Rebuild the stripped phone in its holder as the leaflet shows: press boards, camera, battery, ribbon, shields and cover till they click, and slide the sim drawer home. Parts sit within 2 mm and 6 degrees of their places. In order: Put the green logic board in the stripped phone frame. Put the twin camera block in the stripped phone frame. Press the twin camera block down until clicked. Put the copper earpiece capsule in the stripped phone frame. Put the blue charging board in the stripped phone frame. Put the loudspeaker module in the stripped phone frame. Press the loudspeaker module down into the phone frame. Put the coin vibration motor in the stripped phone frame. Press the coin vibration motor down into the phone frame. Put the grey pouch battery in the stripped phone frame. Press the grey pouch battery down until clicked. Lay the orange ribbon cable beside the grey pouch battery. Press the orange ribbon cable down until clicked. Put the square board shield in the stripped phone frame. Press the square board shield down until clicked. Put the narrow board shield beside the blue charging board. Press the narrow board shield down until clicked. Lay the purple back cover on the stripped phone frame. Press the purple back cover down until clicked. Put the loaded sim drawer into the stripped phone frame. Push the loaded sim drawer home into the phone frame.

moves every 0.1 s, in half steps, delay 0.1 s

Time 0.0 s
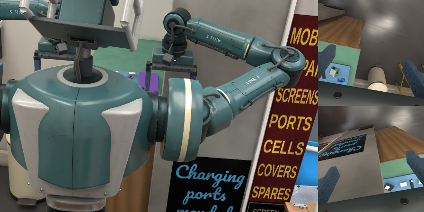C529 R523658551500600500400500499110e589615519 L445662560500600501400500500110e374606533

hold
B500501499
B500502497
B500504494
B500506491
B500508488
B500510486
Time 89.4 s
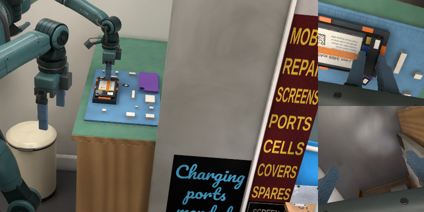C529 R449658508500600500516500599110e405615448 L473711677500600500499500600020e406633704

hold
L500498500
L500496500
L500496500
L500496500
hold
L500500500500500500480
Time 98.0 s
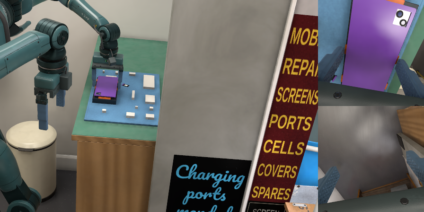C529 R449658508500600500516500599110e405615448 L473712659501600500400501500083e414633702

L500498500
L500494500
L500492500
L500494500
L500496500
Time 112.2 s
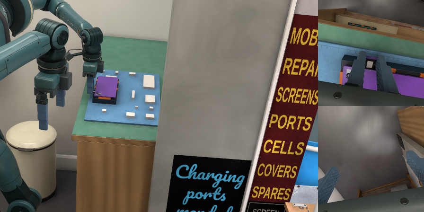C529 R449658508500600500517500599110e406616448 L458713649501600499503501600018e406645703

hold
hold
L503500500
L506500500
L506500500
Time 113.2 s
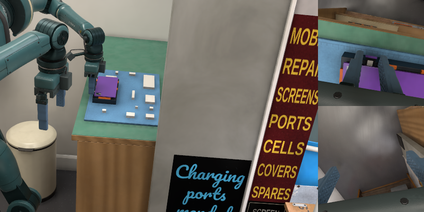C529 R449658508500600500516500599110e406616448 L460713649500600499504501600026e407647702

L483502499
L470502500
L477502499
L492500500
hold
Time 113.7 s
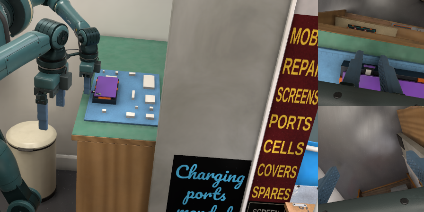C529 R449658508500600500516500599110e406616448 L455714649501600499504501600026e407639704

hold
L500500500500500500474
hold
hold
hold
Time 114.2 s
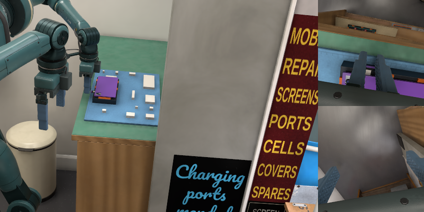C529 R449658508500600500516500599110e406616448 L455714649501600499504501600011e407639704

hold
hold
L501500499500498500500
L506500500500494500500
L511500501500492500500
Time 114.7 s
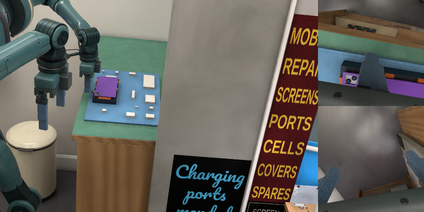C529 R449658508500600500516500599110e406616448 L455714649500600499503501600000e407639704

L513498499
L513498499
L508498500
hold
hold
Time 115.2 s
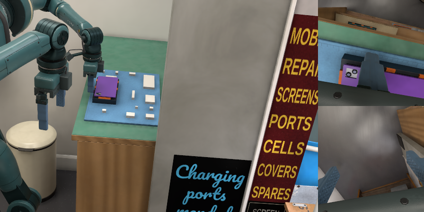C529 R449658508500600500516500599110e406616448 L458713649500600499500501600000e406645703

L503500500
L508500500
L511500501
L511500501
hold
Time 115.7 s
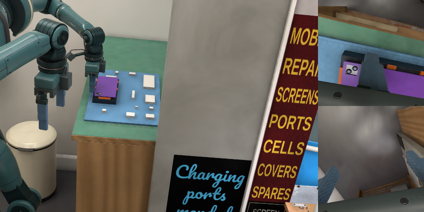C529 R449658508500600500516500599110e406616448 L460713649500600499500501600000e407647702

L506500500
hold
hold
L497500500
L492496500500498497529
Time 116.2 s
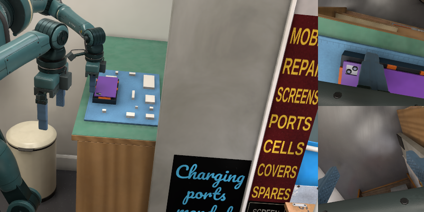C529 R449658508500600500516500599110e406616448 L460713649500600499500501600000e407649702

L482476500
L476452500500500500540
L477422499500502500540e513332496
L483402499500500500540e497336484
Re497492500 L487412501499498501540
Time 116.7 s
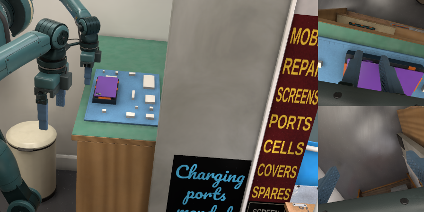C529 R449658508500600500516500599110e406616448 L455701649501600500500500600033e408624703

L490440501499498501540
L494470503499500501540
L499492501500500500535
hold
hold
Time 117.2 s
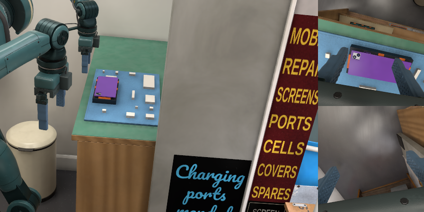C529 R449658508500600500516500599110e405615448 L453690649501600499499501600078e404607701

hold
hold
hold
hold
hold
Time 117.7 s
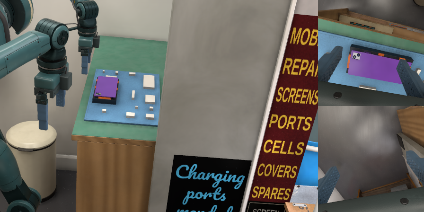C529 R449658508500600500516500599110e405615448 L453690649501600499499501600090e405607701

hold
hold
hold
hold
hold
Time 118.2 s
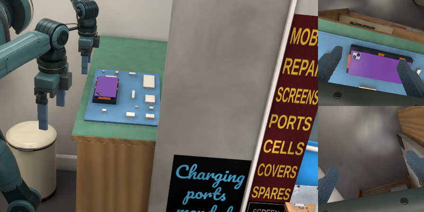C529 R449658508500600500516500599110e405615448 L453690649501600499499501600090e405607701

done
